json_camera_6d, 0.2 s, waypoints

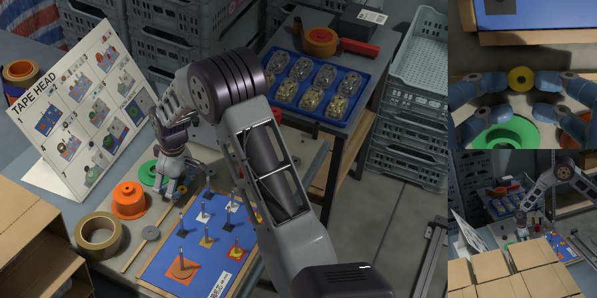R -122 102 1493, 0 69 73, -46 64 -61, 23, tips 18 -20 130, 18 19 130, -18 17 131, -18 -18 130. Base. Camera 1169, 0 -69 -72
{"arm": {"position": [-0.122, 0.102, 1.493], "rotation": [0.887, 0.334, -0.318, -0.461, 0.644, -0.611], "gripper": 0.023, "thumb": [0.018, -0.020, 0.130], "index": [0.018, 0.019, 0.130], "middle": [-0.018, 0.017, 0.131], "ring": [-0.018, -0.018, 0.130]}, "base": [0.000, 0.000, 0.000]}

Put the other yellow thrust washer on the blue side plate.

{"arm": {"position": [-0.122, 0.103, 1.494], "rotation": [0.887, 0.335, -0.317, -0.461, 0.643, -0.611], "gripper": 0.018, "thumb": [0.018, -0.019, 0.130], "index": [0.018, 0.017, 0.130], "middle": [-0.018, 0.012, 0.131], "ring": [-0.018, -0.014, 0.130]}, "base": [0.000, 0.000, 0.000]}
